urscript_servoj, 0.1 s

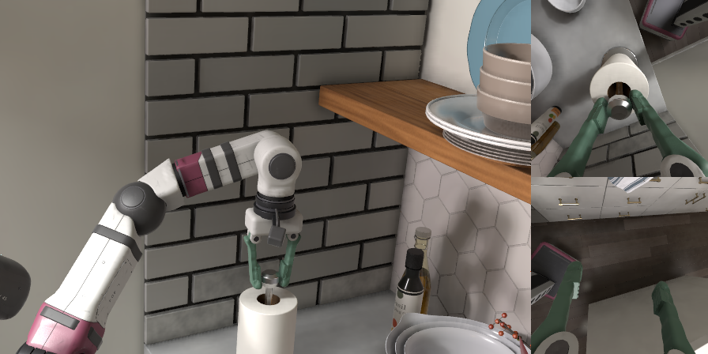R joints 44 119 122 -59 91 18, 290 -290 248, 43 -3 -90, 34 -92 19, 100. L joints -4 131 54 -53 109 -85, 312 504 279, 0 0 -100, -83 -56 0, 30. Torso joints 662. Camera 591 -571 863, -25 91 -34, 96 29 6
servoj([0.7653, 2.0704, 2.1299, -1.0374, 1.5925, 0.3061]) # right
rq_move(0) # right
servoj([-0.0765, 2.2882, 0.9467, -0.9171, 1.9002, -1.4861]) # left
rq_move(178) # left
set_torso([0.662])

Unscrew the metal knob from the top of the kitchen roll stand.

servoj([0.7584, 2.0783, 2.1293, -1.0343, 1.5838, 0.3016]) # right
servoj([-0.0781, 2.2864, 0.9490, -0.9177, 1.8971, -1.1710]) # left
rq_move(201) # left
